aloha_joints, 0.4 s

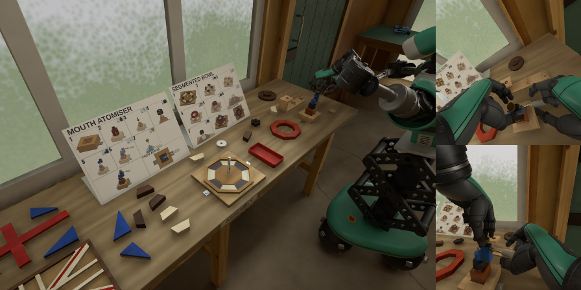R joints 80 42 -83 132 1 -58 118, 495 69 134, 34 70 -63, 91 -7 42, 15, tips 15 26 124, 15 68 126, 6 44 74, -10 40 66, -22 40 60. L joints 141 48 -113 126 75 -78 92, 496 126 165, 0 -1 -100, -97 -23 1, 27, tips 15 -26 124, 24 -68 125, 6 -68 126, -10 -41 66, -22 -39 59. Torso joints 156. Base. Camera -31 1365 789, 56 -54 -63, -69 -72 1
[2.454, 0.832, -1.979, 2.195, 1.311, -1.369, 1.599, 0.28, 0.015, -0.026, 0.124, 0.024, -0.068, 0.125, 0.006, -0.068, 0.126, -0.010, -0.041, 0.066, -0.022, -0.039, 0.059, 1.392, 0.742, -1.453, 2.299, 0.011, -1.010, 2.051, 0.15, 0.015, 0.026, 0.124, 0.015, 0.068, 0.126, 0.006, 0.044, 0.074, -0.010, 0.040, 0.066, -0.022, 0.040, 0.060, 0.156, 0.000, 0.000, 0.000]

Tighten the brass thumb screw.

[2.414, 0.510, -1.973, 1.927, 1.568, -1.781, 2.322, 0.27, 0.015, -0.026, 0.124, 0.024, -0.067, 0.125, 0.006, -0.068, 0.126, -0.010, -0.041, 0.066, -0.021, -0.039, 0.060, 1.391, 0.741, -1.454, 2.299, 0.010, -1.011, 2.051, 0.15, 0.015, 0.026, 0.124, 0.015, 0.068, 0.126, 0.006, 0.044, 0.075, -0.010, 0.040, 0.066, -0.022, 0.040, 0.060, 0.156, 0.000, 0.000, 0.000]
